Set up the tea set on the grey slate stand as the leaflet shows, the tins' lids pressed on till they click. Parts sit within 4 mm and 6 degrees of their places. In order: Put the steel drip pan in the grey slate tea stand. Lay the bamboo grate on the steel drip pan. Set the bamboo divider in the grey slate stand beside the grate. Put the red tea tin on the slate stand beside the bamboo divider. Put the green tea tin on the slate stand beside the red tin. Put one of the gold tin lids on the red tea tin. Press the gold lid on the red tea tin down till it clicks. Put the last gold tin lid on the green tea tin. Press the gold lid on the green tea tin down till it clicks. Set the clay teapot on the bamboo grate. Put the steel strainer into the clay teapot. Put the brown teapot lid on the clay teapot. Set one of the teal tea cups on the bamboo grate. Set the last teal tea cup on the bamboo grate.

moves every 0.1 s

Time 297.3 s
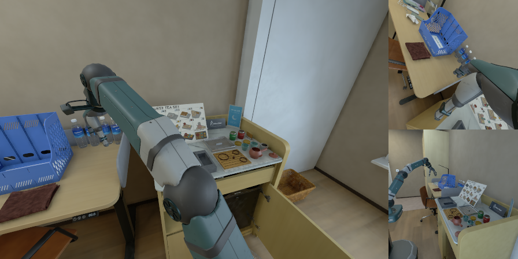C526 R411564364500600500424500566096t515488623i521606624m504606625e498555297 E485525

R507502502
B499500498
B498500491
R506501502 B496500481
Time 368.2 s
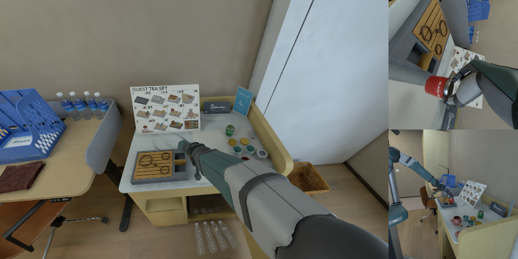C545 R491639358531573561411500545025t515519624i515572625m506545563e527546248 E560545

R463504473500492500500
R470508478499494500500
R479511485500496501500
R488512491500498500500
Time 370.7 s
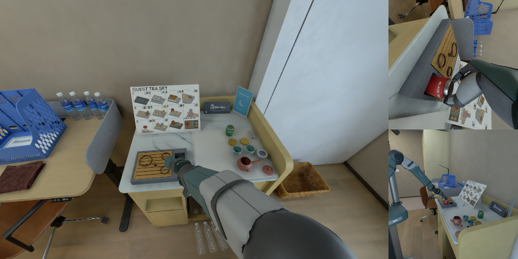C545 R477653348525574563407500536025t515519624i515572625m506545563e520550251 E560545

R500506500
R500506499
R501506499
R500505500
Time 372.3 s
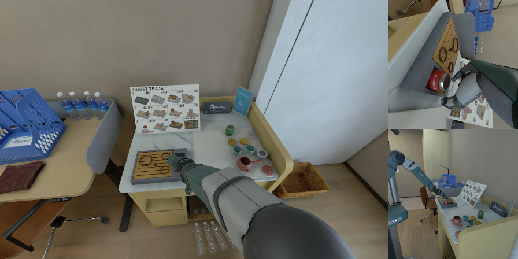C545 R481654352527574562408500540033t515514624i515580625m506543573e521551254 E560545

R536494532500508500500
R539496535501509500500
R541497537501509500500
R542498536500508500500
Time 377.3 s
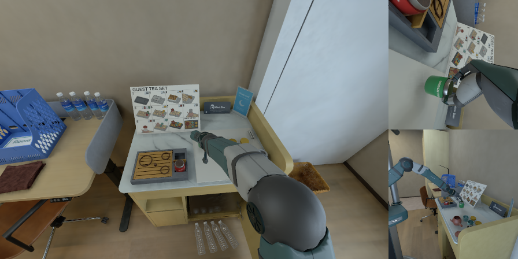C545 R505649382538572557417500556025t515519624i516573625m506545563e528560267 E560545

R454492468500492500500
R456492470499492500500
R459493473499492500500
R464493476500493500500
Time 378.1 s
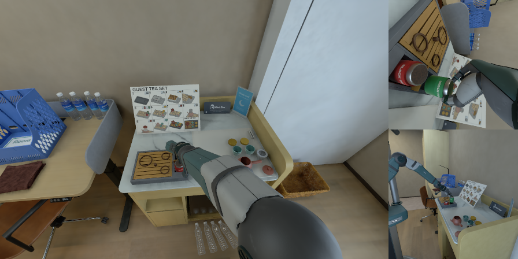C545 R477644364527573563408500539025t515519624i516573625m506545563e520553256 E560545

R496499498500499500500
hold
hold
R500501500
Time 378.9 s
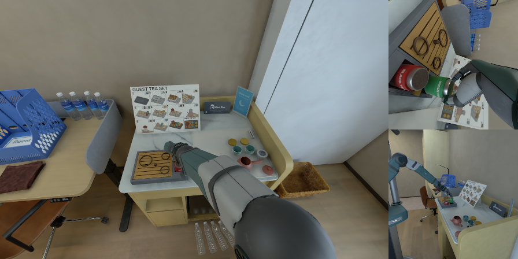C545 R476646363527574562408500540025t515519624i516573625m506545563e520554257 E560545

R501506500
R500506500
R500506499
R500505499
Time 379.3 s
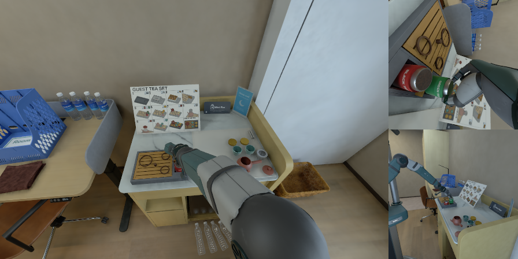C545 R476648364527574561408500540025t515519624i516573625m506545563e519555258 E560545

R500505500
R500505500
R500506500
R501506499
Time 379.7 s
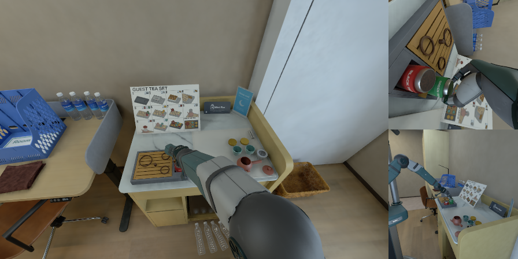C545 R476651363527574561408500540025t515519624i516573625m506545563e519556259 E560545

R501505500
R500505500
R500505500
R500506500
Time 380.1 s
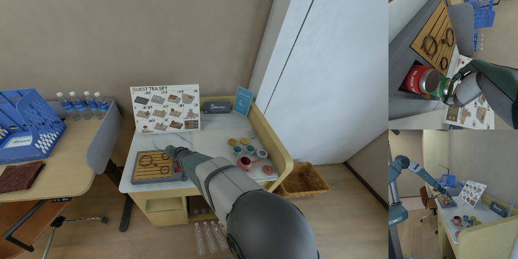C545 R476653363527574561408500540025t515519624i516573625m506545563e518557260 E560545

R500506500
R500506500
R500505499
R500505499
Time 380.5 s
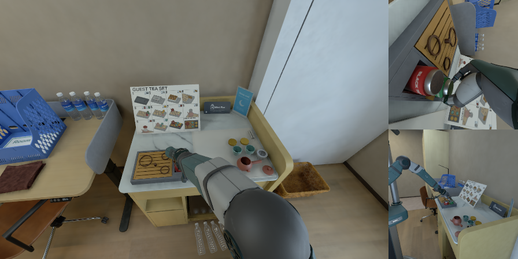C545 R476656363527574561408500540025t515519624i516573625m506545563e518558261 E560545

R500505500t502513498i501489498
Rt500504499i500496499
R501500500t500499500i500501500
Rt500497500i500503500
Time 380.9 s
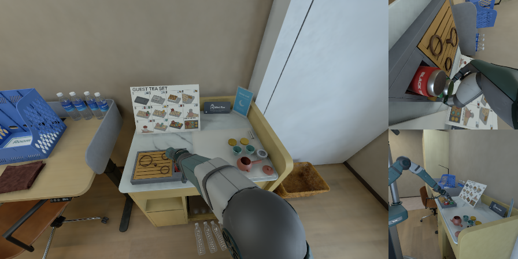C545 R476657364527574561408500540026t515518624i515574625m506545563e518558262 E560545

Rt500495500i500505500
Rt500495500i500505500m500499505
Rt500497500i500504500m500498507
R501499500t500499500m500498508
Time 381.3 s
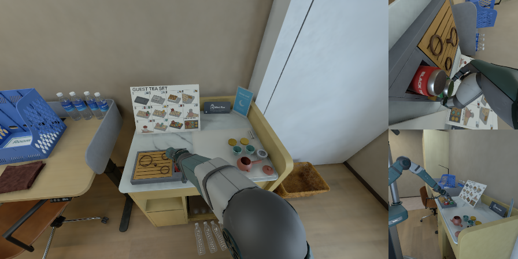C545 R476657364527574561408500540033t515513624i515579625m506544567e518558261 E560545

R506493502499502501500m500500506
R513487505498504502500t500496500i500505500m500501504
R525487511496508503500
R535493516494512505500t500496500
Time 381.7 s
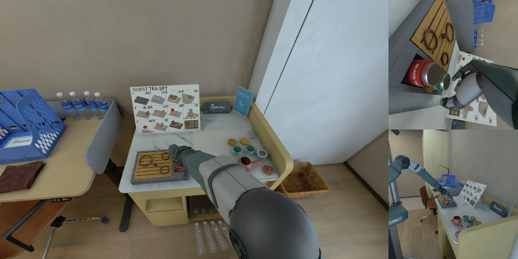C545 R481653366529577558411499545038t515511624i515583625m506544573e520557261 E560545

R544498519493515506500m500500501
R548501521493516507500
R550502521493517507500
R550502522494517507500
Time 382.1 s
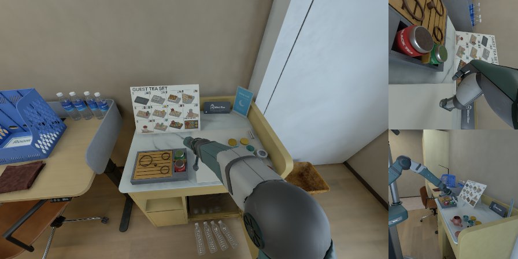C545 R500654373532585542423497564040t515509624i515584625m506544574e527558265 E560545

R551501522494516507500
R551502521494517506500
R551502521494517507500
R551503522495517507500
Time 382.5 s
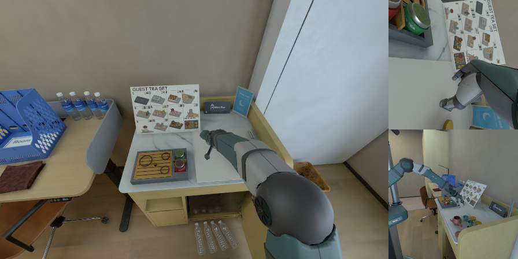C545 R520655381532591526442497581040t515509624i515584625m506544574e534562270 E560545

R552502522495517507500
R552502521495517507500
R550503520496516507500
R546504518496515506500
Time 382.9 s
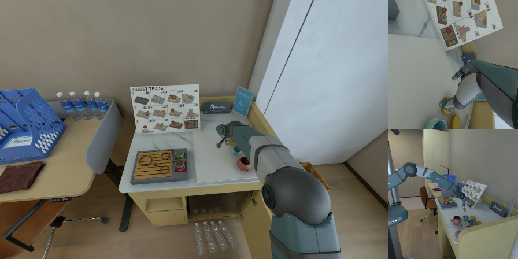C545 R540656389527596513463498593040t515509624i515584625m506544574e542570277 E560545

R540506516497513505500
R533509513498510504500
R522512508499507503500
R513512505
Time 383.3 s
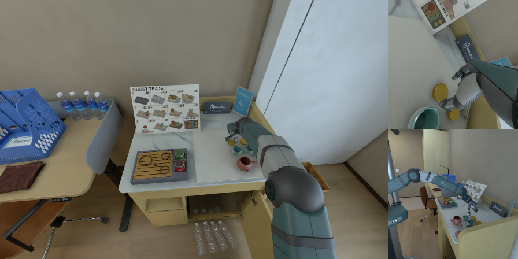C545 R553660395521598505478500597040t515509624i515584625m506544574e547578282 E560545

R505508502500501500500
R502503500
hold
hold
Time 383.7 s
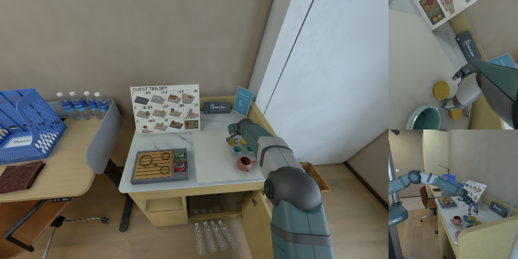C545 R555662395521598505479500598040t515509624i515584625m506544574e548579282 E560545

R501508500
R501516500
R501518499
R500514499t500505500i500495500
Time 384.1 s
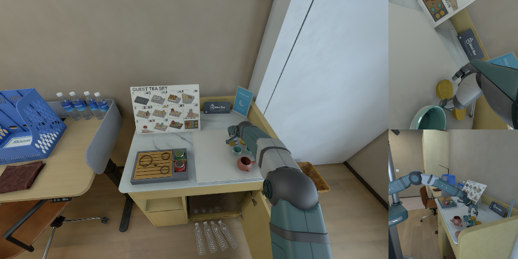C545 R555667395522598505479500598040t515509624i515584625m506544574e548581283 E560545

R500508499
R500504500t500505500i500495500
R500502500t500504500i500495500
Rt500503500i500495500
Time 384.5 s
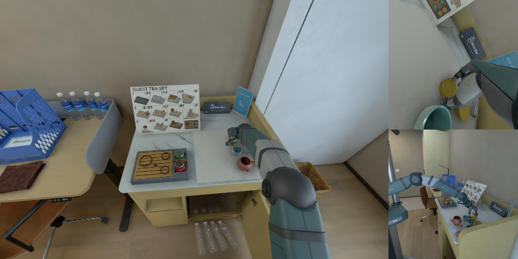C545 R555669395522598505479500598033t515514624i515579625m506544574e548582284 E560545

Rt500503500
hold
Rt501509499i501492499m500500497
Rt501513498i501488498
Rm500500497
Rt501514498i501486498m500500497
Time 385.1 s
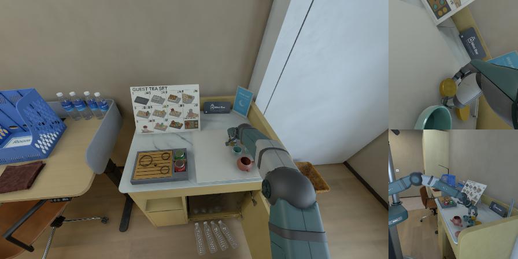C545 R555669395522598505479500598030t515516624i515577625m506544571e548582284 E560545

R499499499m500500497
R491497494500499500500m500500497
R482494489500498500500m500500497
R472490483500496500500
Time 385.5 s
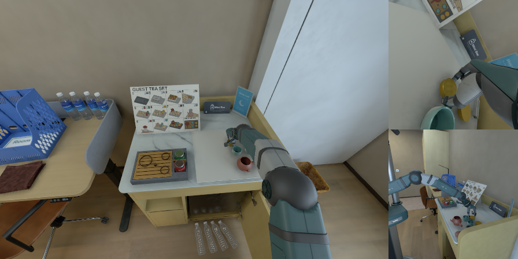C545 R553669393521598505478500597030t515516624i515576625m506544568e546579282 E560545

R464488478500494500500m500500497
R457487474500493500500
R454486472500493500500m500500497
R453486472499492500500
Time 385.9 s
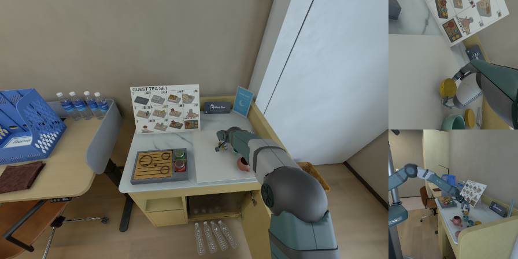C545 R535663383521598508468499595030t515516624i515576625m506544565e540568276 E560545

R452486472499492500500
R452486472499492500500m500501499
R452486471500492500500
R452486471500491500500
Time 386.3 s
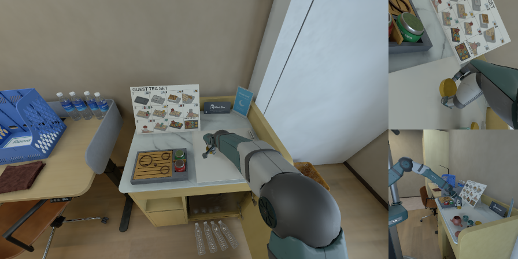C545 R516658372520598510457500590030t515516624i515576625m506544563e533560267 E560545

R452486472500491500500
R452486472499491500500
R452487471499491500500
R454489472499491500500
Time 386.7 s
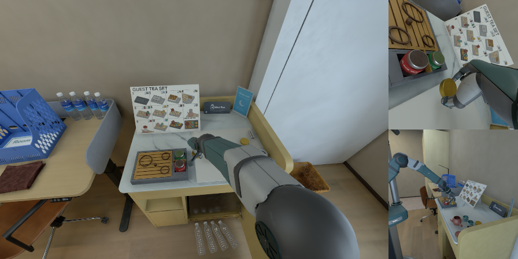C545 R497652360519597512445500584030t515516624i515576625m506545563e527554259 E560545

R457491474500492500500
R462494478500493501500
R468497481500494500500
R476502486500495500500
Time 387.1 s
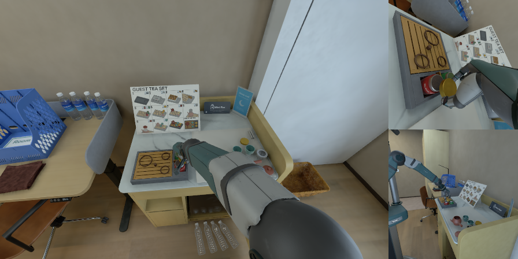C545 R481649351517598514437500577030t515516624i515576625m506545563e523551255 E560545

R484506491500497500500
R492506495
hold
hold
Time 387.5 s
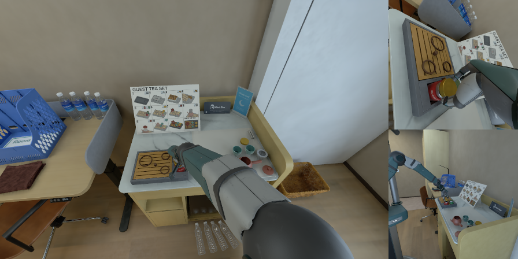C545 R477651349517598515435500576030t515516624i515576625m506545563e521551254 E560545

R500499500500500500500
R500500500
R500502500
R501505500499501500500
R501506500499501501500
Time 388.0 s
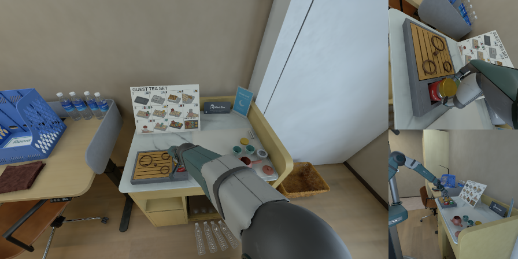C545 R477652349517598514435500576030t515516624i515576625m506545563e521552255 E560545

R501506500500501501500
R500506500
R500506500
R500506500
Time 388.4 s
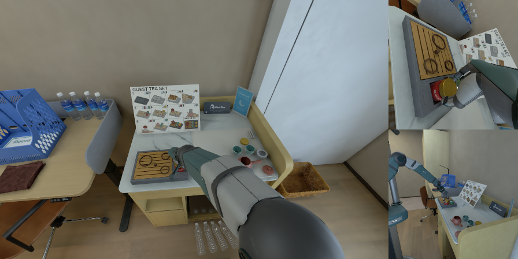C545 R477655349516598514436500576030t515516624i515576625m506545563e521553256 E560545

R500505500t501510499i501490499
Rt500503500i500497500
R500500500t500499500i500501500
Rt500497500i500503500
Rt500495500i500505500
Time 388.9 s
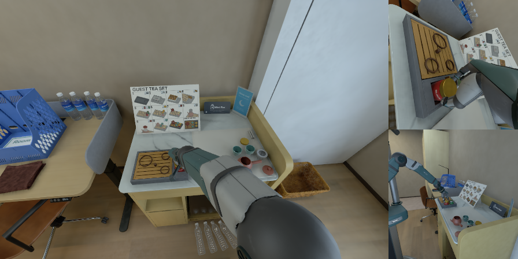C545 R477656349516598514436500576034t515513624i515579625m506545563e520553256 E560545

Rt500495500i500506500m500499505
Rt500497500i500504500m500498507
R500498500m500499509
R500491499
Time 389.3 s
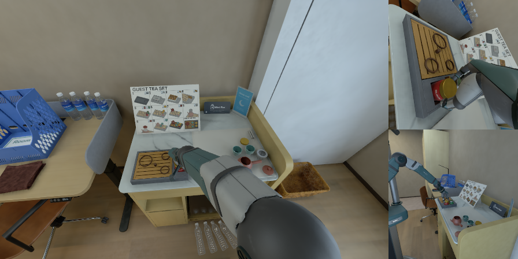C545 R477655349516598514436500576039t515510624i515583625m506543571e520553256 E560545

R499484499m500501504
R499487499t500501500
R500495500m500500502
hold
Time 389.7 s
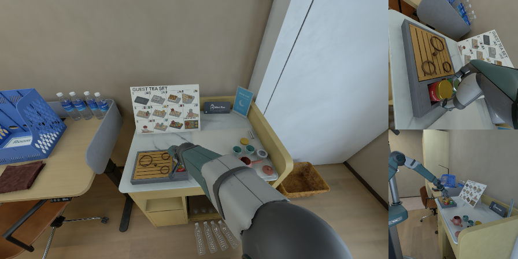C545 R477651349516598514435500576038t515510624i515583625m506544574e521551254 E560545

Rt500506500i500494500
Rt500512500i500488500
Ri500488500
Rt500510500i500488500
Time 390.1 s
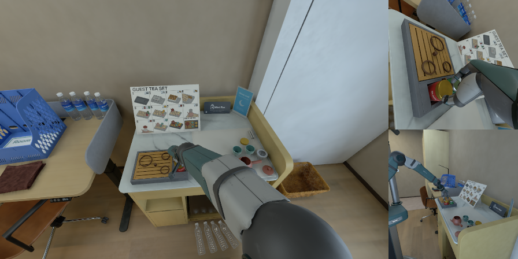C545 R477651349516598514435500576023t515520624i515572625m506543574e521551254 E560545

Rt500509500i500495500
Rt500508500i500495500
Rt500503500i500495500
Rt500503500
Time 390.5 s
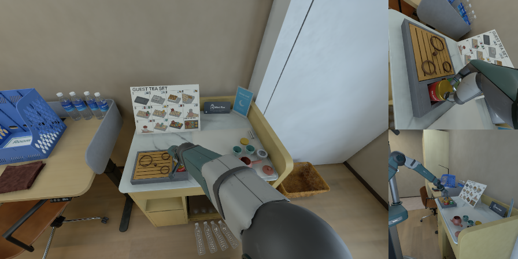C545 R477651349516598514435500576012t515528624i515566626m506543574e521551254 E560545

Rt500503499i500495499m500500499
Rt500502500i500499500m499500500
Rt500504499i500495499m500500499
Rt500498500i500501500m500500501
Rt500499500
Rt500499501
hold
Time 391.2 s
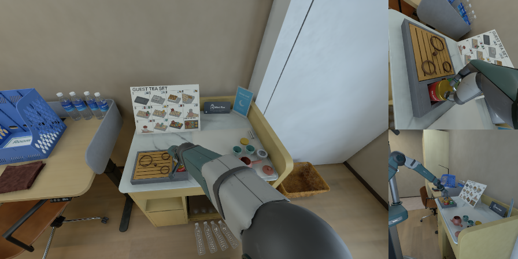C545 R477651349516598514435500576009t515529624i516564625m506543575e521551254 E560545

R500501500
hold
hold
hold
R500504499
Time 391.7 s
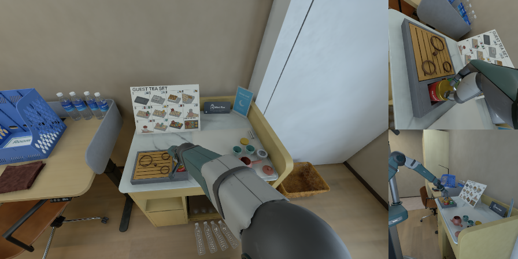C545 R477652349516598514435500576009t515530625i516564625m506543575e521552255 E560545

R500509500
R500512500
R501516500
R501519500
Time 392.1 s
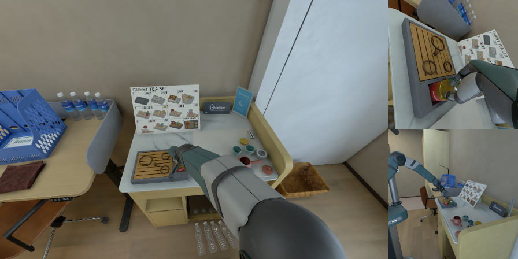C544 R477653350516598515436499576009t514530624i515564625m506543575e520552256 E560545

R501522500
R500522500t502500500i499500501
hold
R500516501t503500500
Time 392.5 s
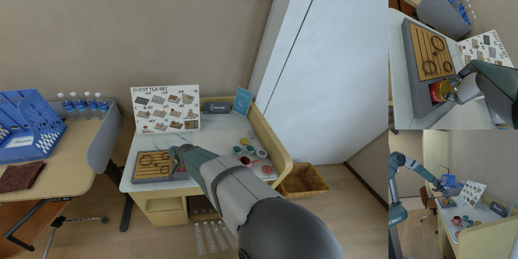C544 R476653350515598515436498576009t513529624i515563625m506543575e520553257 E560545

R499510501t503498500i499503500
R499503502i500504500
R500496501t504499500i500505500
R500494501i499506501
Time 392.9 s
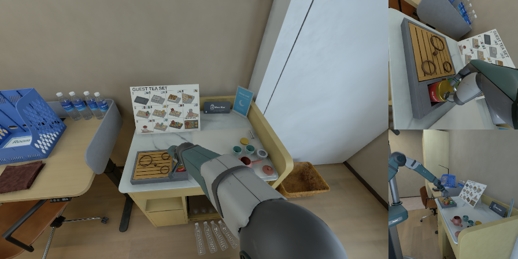C545 R477652349516598514435500576012t516527624i515565625m506543575e521552255 E560545

Rt501500500i500502500
Rt499500500
Rt498500500i500499500
Ri500499500
hold
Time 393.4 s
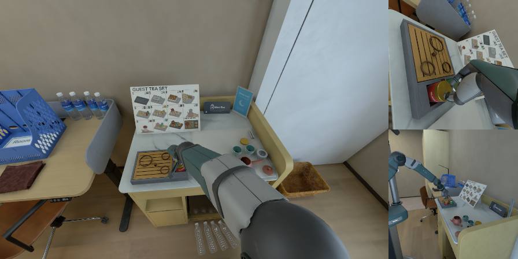C545 R477651349516598514435500576013t515527624i515566625m506543575e521552255 E560545

R505500502500501500500
R513500506500502500500
R524500512500505500500
R533500516500507500500
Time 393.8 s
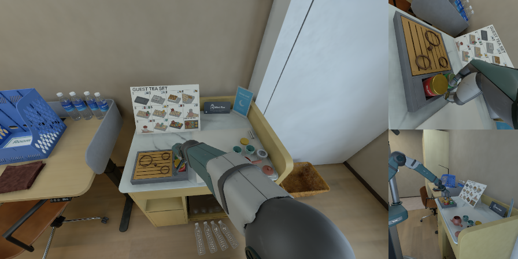C545 R483651353516598513439500579013t515527624i515566625m506543575e523552256 E560545

R541500520500508500500t500488500i500513500
R546500523500509500500t500482500i500519500
R549500525500509500500t500483500
R550501525500509500500
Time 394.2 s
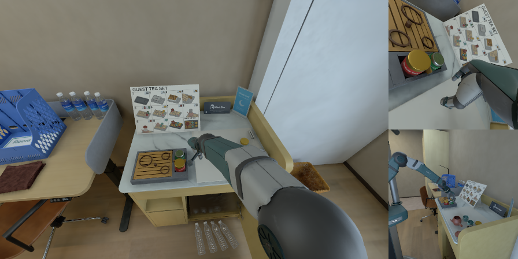C545 R502651362518598511450500587037t515511624i515583625m506543575e528553259 E560545

R551501524500509500500
R551500524500509500500
R551499524500509500500
R551500524501509500500
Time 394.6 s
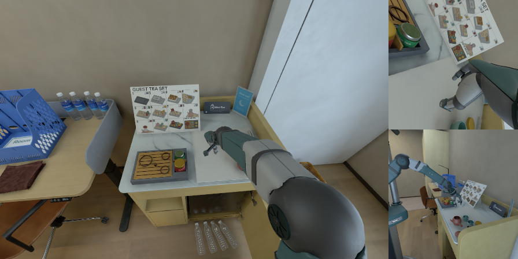C545 R522651372519598508462500592041t515509624i515585625m506543575e535556265 E560545

R551501524501508499500
R550501524500508499500
R550500524500508500500
R550500524501508500500
